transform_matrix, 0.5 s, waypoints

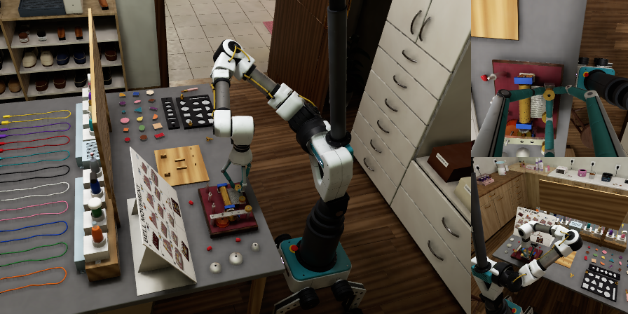R 392 -74 68, -1 0 -100, -90 44 1, 19, tips 0 -17 199, 13 8 199, -14 8 199. Base. Camera 758 982 1228, -23 -71 -67, -96 26 6
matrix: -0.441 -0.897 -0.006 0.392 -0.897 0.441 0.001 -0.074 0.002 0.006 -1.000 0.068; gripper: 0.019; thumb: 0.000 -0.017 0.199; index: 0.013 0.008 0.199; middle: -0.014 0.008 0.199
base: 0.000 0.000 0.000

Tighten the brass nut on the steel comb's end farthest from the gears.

matrix: -0.993 -0.122 -0.006 0.392 -0.122 0.993 -0.001 -0.073 0.006 0.000 -1.000 0.069; gripper: 0.004; thumb: 0.000 -0.006 0.196; index: 0.000 0.002 0.194; middle: 0.000 -0.002 0.193
